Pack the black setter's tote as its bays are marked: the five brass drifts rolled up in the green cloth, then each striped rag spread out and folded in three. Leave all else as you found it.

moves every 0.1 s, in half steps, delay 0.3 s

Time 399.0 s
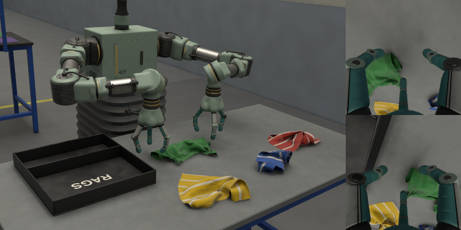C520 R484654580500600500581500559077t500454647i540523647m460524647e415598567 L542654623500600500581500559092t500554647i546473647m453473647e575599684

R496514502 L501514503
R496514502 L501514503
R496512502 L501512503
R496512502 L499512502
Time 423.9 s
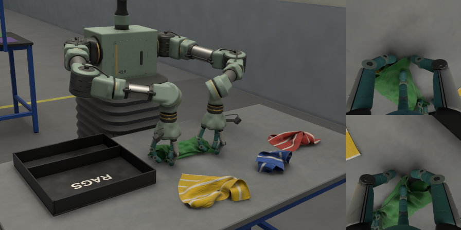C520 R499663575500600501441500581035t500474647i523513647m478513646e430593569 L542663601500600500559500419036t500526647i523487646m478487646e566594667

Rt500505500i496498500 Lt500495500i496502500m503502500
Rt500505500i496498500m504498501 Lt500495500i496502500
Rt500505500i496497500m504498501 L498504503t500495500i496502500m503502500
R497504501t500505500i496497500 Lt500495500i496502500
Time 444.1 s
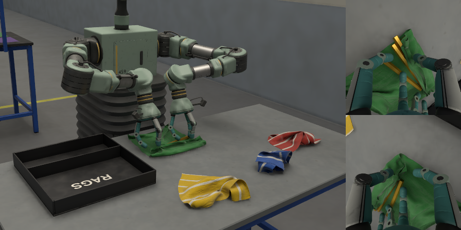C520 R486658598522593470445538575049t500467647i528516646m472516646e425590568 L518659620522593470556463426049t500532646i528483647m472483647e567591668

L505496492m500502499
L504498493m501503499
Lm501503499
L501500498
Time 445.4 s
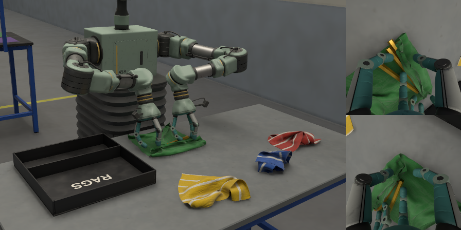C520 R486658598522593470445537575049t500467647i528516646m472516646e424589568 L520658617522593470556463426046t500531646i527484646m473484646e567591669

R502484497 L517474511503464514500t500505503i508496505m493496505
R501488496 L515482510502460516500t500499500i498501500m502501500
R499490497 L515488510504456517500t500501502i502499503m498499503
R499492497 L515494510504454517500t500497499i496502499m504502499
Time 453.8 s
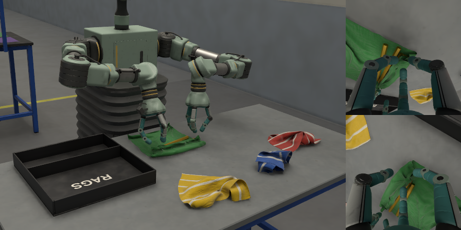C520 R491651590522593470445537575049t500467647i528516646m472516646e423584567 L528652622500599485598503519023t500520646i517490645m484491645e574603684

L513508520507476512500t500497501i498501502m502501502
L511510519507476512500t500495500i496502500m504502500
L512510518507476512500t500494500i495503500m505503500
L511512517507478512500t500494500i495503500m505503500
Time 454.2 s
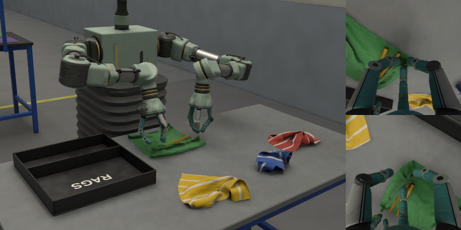C520 R491651590522593470445537575049t500467647i528516646m472516646e422584567 L530653625496599488595508529016t500517647i514492646m486492646e575605687

L507522514505484508500t500495500i495503500m505503500
L503532509504490505500t500494500i495503500m505503500
L500536507t500496498i495503497m505503497
L498530503t500495497i494504496m507504496
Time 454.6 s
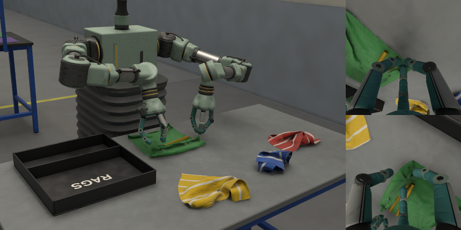C520 R491651590522593470445537575049t500467647i528516646m472516646e422584567 L532656628490599491589513544003t500509647i509495647m492496647e576608692

L497520501500498500500t500495497i494504496m507504496
hold
hold
L499498502
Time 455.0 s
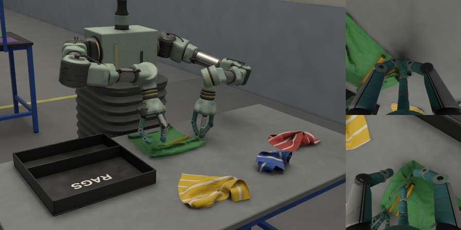C520 R491651590522593470445537575049t500467647i528516646m472516646e422584567 L533661629489599492587514546000t500507647i507496647m494496647e576611693

Lt500495498
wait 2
L497496501
L496496499
L492496497
L490498493m506503497
L487498491
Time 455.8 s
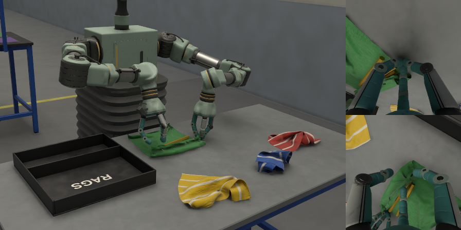C520 R491651590522593470445537575049t500467647i528516646m472516646e423584567 L533662629489599492587514547000t500507647i507496647m494496647e576612693

L487498491t500496498
L487496491
L485496493t500489494i486508492m515508491
L485496493t500480487i475514481m525514480
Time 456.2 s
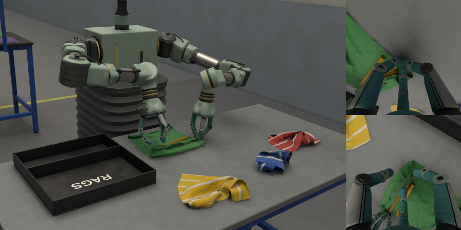C520 R491651590522593470445537575049t500467647i528516646m472516646e423584567 L532662628489599492587514547000t500507647i507496647m494496647e575612692

L485498493t500474482i469518473m532519471
L487498491
L487498491t500475483m531518472
L488496492
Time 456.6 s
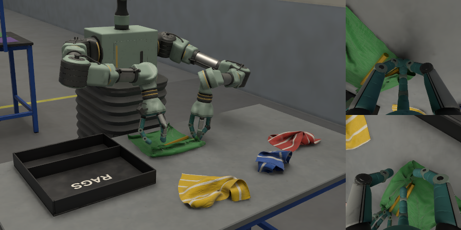C520 R491651590522593470445537575049t500467647i528516646m472516646e423584567 L529662626489599492587514547000t500506646i506497646m495497647e574613689

L490496493
hold
hold
L497498501
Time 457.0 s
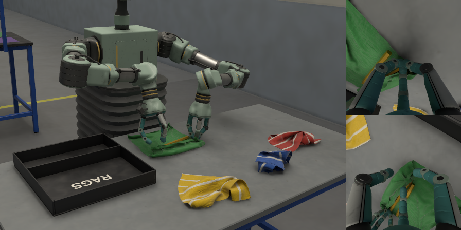C520 R491651590522593470445537575049t500467647i528516646m472516646e423584567 L528662625489599492587514547000t500506646i505497646m495497647e573613687

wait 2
L499490502
L499482504500502500500
L496470509499504497500
L490466515499508494500
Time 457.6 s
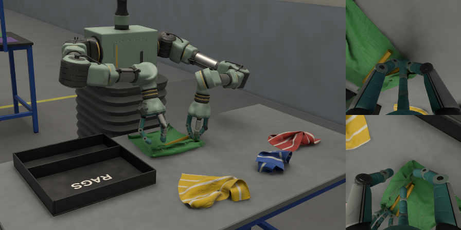C520 R491651590522593470445537575049t500467647i528516646m472516646e423584567 L527662624489599492587514547000t500506646i505497646m495497647e573613686

L476472522498514489500
L462482525496520483500
L451492528498524482500
L448494528497526479500
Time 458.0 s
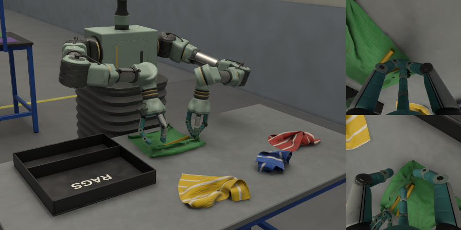C520 R491651590522593470445537575049t500467647i528516646m472516646e422584567 L526658625490599492589513545000t500506646i505497646m495497647e573611686

L448496528497526479500t500481488i476514481m525514480
L449498527497526479500t500487492i483509488m518510487
L457510522498522484500t500494496i491504495m509505494
L466522519499516487500t500498498i497501498m504502497
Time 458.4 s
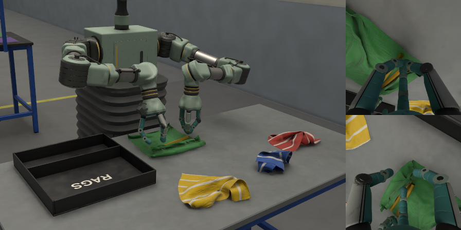C520 R491651590522593470445537575049t500467647i528516646m472516646e422584567 L519657629499600490595504532000t500506646i505497646m495497647e572607682

L480528513m504502497
L490528508
L495518504500502500500
hold
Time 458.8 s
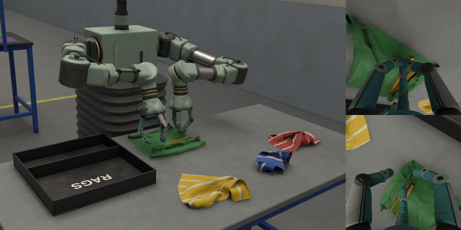C520 R491651590522593470445537575049t500467647i528516646m472516646e423584567 L513659633508599489598495521000t500507646i506496647m494496647e569605675

hold
hold
hold
L500498500
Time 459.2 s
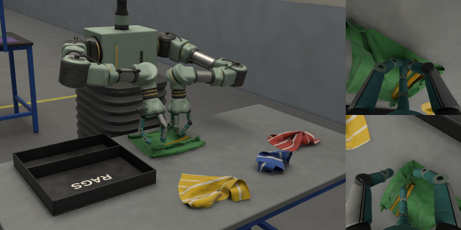C520 R491651590522593470445537575049t500467647i528516646m472516646e423584567 L512662633508599489598494520000t500507646i507496646m494496647e568608674

L503498499
L505498496
L507498493
L508498491
L507496490
L507496490
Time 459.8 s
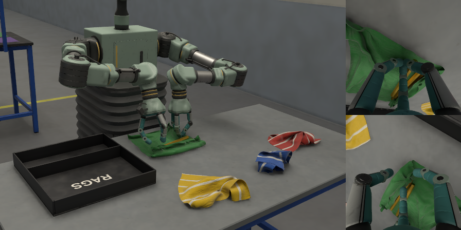C520 R491651590522593470445537575049t500467647i528516646m472516646e423584567 L513662632508599489598495520000t500507646i507496646m494496647e568608674

L508496488
L509498489
L509498489
L508498491
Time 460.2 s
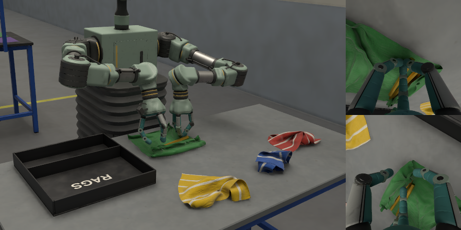C520 R491651590522593470445537575049t500467647i528516646m472516646e423584567 L514662630508599489598495520000t500507646i507496646m494496647e569607675

L508498491
L507498493
L505498492
hold
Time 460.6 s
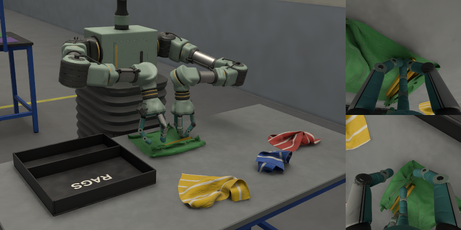C520 R491651590522593470445537575049t500467647i528516646m472516646e423584567 L516662629508599489598495520000t500507646i507496646m494496647e569607675

Lt500494498i493504496m509505496
Lt500487493i484509489m517510489
Lt500482490i479512484m522513484
Lt500488493i485509490m516509489
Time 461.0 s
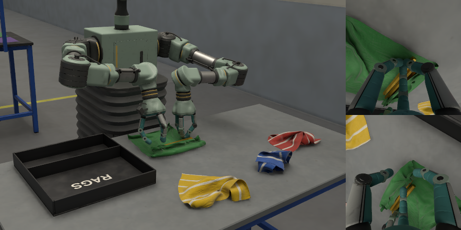C520 R491651590522593470445537575049t500467647i528516646m472516646e423584567 L517662627508599489598495520000t500507646i507496646m494496647e569607675

Lt500486492i482510488m519511487
Lt500483490i479512485m522513484
L498494503t500484491i480512486m521513485
R499496502 L498490503t500491495i488507492m512508491
L498484503501498498500t500502500i500500499m500501498
L497478505t500507501i505497501m494497500
R500496500 L497472505t500508500i507496500m493496500
R502494501501498498500 L498470503t500507500
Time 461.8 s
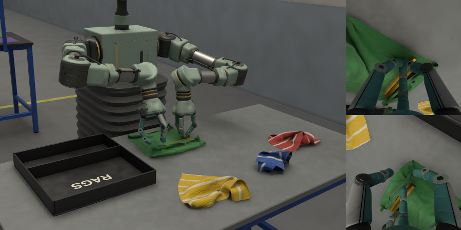C520 R491651590522593470445537575049t500467647i528516646m472516646e423584567 L517662627508599489598495520000t500506646i506496646m495496647e569607675

L500472500499506497500t500506500i506497500m494496500
L502476494500520493500m496498500
L503482488500532488500t500504500i504498500m496498500
L505486484500540486500
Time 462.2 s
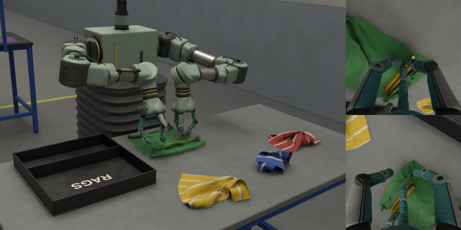C520 R491651590522593470445537575049t500467647i528516646m472516646e422584567 L517658628509599489598494520011t500514646i512493646m489493646e569604674

R500498500 L508488481500544486500t500504500i503498500m497498500
L509488479500546486500
L509490479500546486500t500504500i504498500m496498500
L510490480501546484500
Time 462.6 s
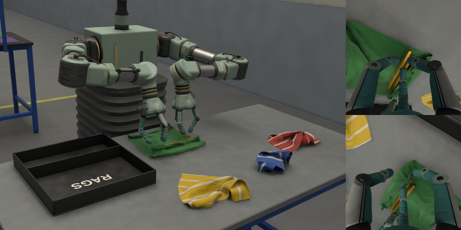C520 R491650590523593470445537575049t500467647i528516646m472516646e422584567 L517655626512599488599489506021t500519647i516491646m484491646e568599672

L509490479500546486500t500504500i504498500m496498500
R500496500 L510490480500546486500
L509490479500546486500t500504500i503498500m496498500
L510490480501546484500
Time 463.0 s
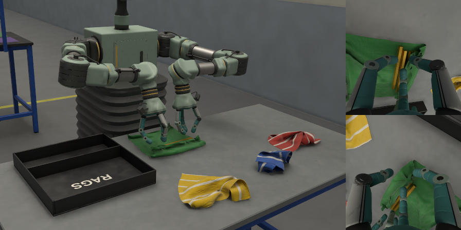C520 R491650590523593470445537575049t500467647i528516646m472516646e422584567 L519654622517597484596481481029t500523647i519489646m481489646e568594670

L509490479499546483500t500504500i504498500m496498500
R500498500 L509490479498546484500
L509490479500546486500t500504500i504497500m496498500
L510490480500546486500
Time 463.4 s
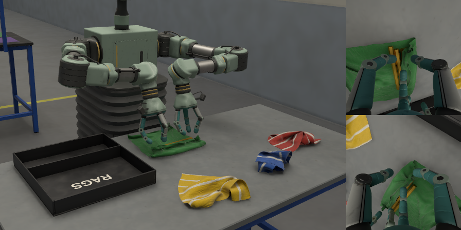C520 R491650590523593470445537575049t500467647i528516646m472516646e422584567 L521652618521596479584472454038t500527647i523487646m477487646e567588668

L509490482500542486500t500503500i503498500m497498500
L507492485500536488500
L504494491499526490500
hold
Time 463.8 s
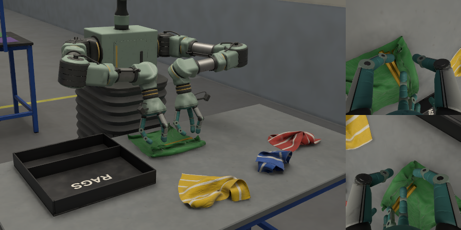C520 R491650590523593470445537575049t500467647i528516646m472516646e422584567 L523651614522594473567465434046t500531647i527484646m473485647e567584668

L500496500
L500496500500502500500
hold
L499498502
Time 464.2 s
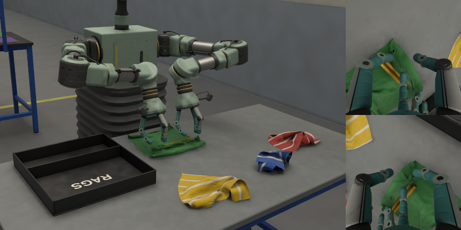C520 R491650590523593470445537575049t500467647i528516646m472516646e422584567 L524650612523593470555462426050t500533647i528484646m471484647e567583668

hold
hold
R500500500 L499502502
R500506500 L500506500
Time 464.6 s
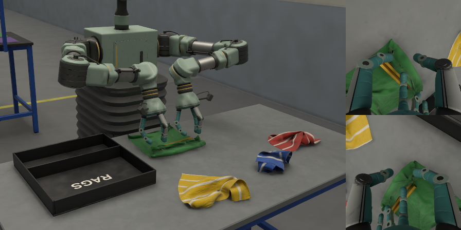C520 R491650590523593470445537575049t500467647i528516646m472516646e422584567 L524650612523593470555462425050t500533647i528483646m471483647e567583668

R501512498 L498512499
R499518497497502501500 L498518496
R501522496 L496522495499500502500
R501524496 L496524495
R501520496 L498520496
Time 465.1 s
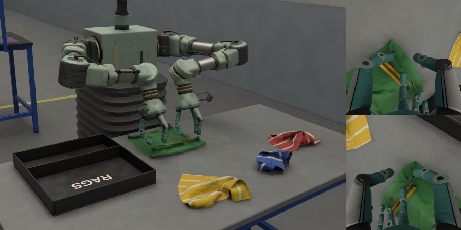C520 R492652589523593470445537575049t500467647i528516646m472516646e422586567 L524652612523593470555463425050t500533647i528483646m471483647e567584668

R499514497 L498516499
R500508500
hold
hold
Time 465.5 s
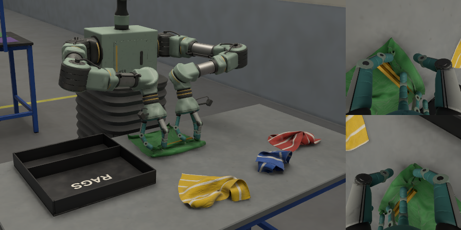C520 R492655588522593469445538575049t500467647i528516646m472516646e422588567 L523655611522593470555463425050t500533647i528483646m471483647e567587668

L499498502
hold
hold
L499498502
R499498502503500499500 L499500502
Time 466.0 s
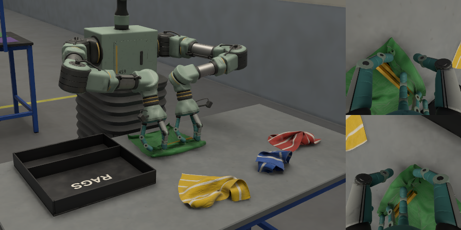C520 R492657588522593469445538575049t500467647i528516646m472516646e422589567 L523657611522593470555463425050t500533647i528484646m471483647e567588667

R499500502
L500502500
R500502500 L500502500
L500502500
R500502500 L502502501
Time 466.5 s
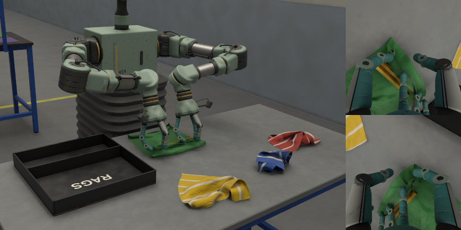C520 R492657588522593470445537575049t500467647i528516646m472516646e422589567 L523657611522593470555463425050t500533647i528484646m471483647e566588667

L502502501
R499500502 L501504503
R498498503
R497500505 L497502505i500500501
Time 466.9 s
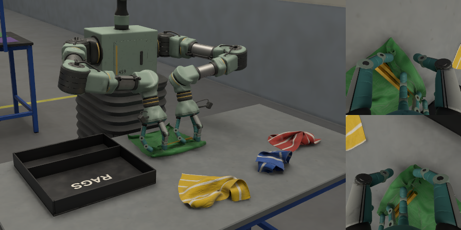C520 R492657588522593470445537575049t500467647i528516646m472516646e422589567 L523658610522593470555463425050t500533647i528484646m471483647e566588667

R495500508 L495502508
R493500510 L492502509
R492500512 L491502511
R491502513 L491502513500502500500i501498501
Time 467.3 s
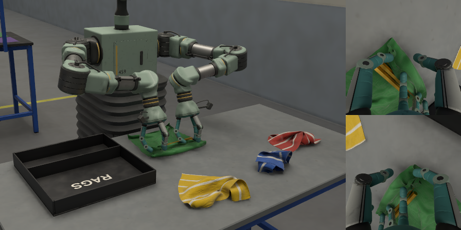C520 R492658588522593470445537575049t500467647i528516646m472516646e422590567 L524658610522593470555463425049t500533647i528484646m471484647e567589667

R490502515 L490504515i501497501
R490502515 L490504515m500498501
R489502517 L489504517
R487502516 L489506517i500498500m500496501
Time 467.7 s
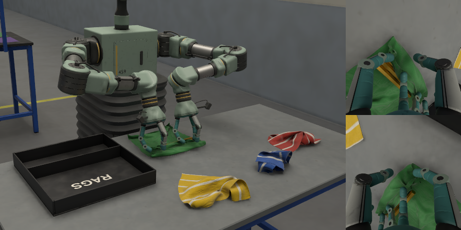C520 R491658590522593470445537575049t500467647i528516646m472516646e422590567 L522659612522593470555463425048t500533647i528485647m472485646e566589667

R487502516 L488506518
R489502514m500502501 L489506517m499494501
R491504513 L489506517m498492502
R492504512m500503501 L492506516i500498499m498491502
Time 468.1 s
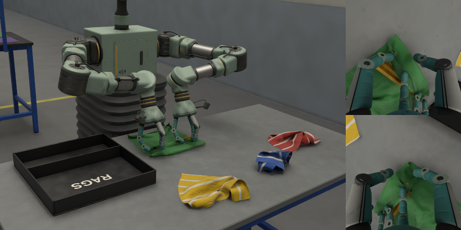C520 R489659592522593470445537575048t500467647i528516646m472515646e422591567 L521659614522593469555462425047t500533647i528484647m473488646e566590667

R493504510m500503501 L493506515m497490503
R495502508 L494506513m497489503
R496502507m499503501 L495508511m496488503
R497502505 Lm496487503
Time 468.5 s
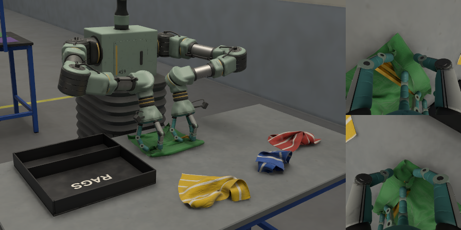C520 R488659593522593470445537575048t500467647i528516646m472515646e422591567 L519659616522593469555462425047t500533647i528483647m473489645e566590667

Lm495486503
Lm494485503
Li501500501m494483504
Lm494482504
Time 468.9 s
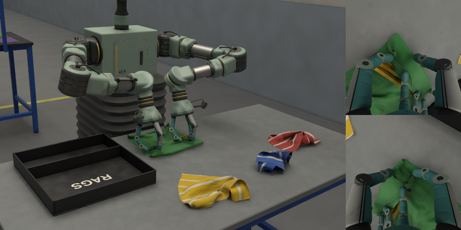C520 R487660594522593470445537575049t500467647i528516646m472516647e422592567 L519659616522592469555462426047t500533647i528483646m474489645e566590667

Lm493481504
Rm500502500 Li499501500m493480503
R499496502 L497506508m492479503
R499490502 L498500506m492478503
